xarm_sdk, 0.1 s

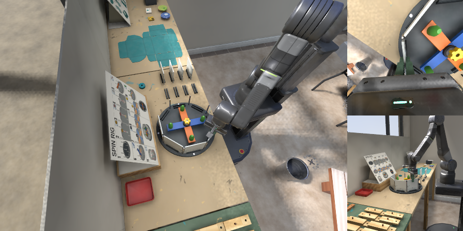R 381 160 118, 0 0 -100, 65 -76 0, 4. Base. Camera 692 405 917, -17 -45 -88, -95 31 2
arm.set_servo_cartesian([381.0, 160.2, 118.1, 180.0, 0.0, 40.5])
arm.set_gripper_position(33)
base.move(0.0, 0.0, 0.0)

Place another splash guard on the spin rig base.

arm.set_servo_cartesian([380.7, 160.3, 111.8, 180.0, 0.0, 40.5])
arm.set_gripper_position(2)
base.move(0.0, -0.1, 0.0)
